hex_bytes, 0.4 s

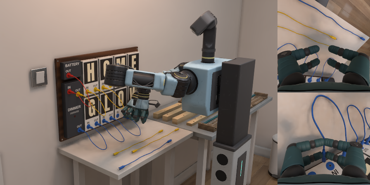R -57 686 1826, -33 87 -37, -55 -50 -67, 0, tips 19 -4 107, 19 5 107, -19 10 107, -19 -10 106. L 14 609 1582, -11 99 -12, -23 -14 -96, 18, tips 19 17 109, 19 -17 109, -19 -17 109, -19 17 109. Base. Camera 741, 0 27 96, 100 -1 0

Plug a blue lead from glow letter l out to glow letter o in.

7588AF828800800800FFF800800800800800800800800800800800800800800800800800800D68800800800800800800800800800800800800800800800
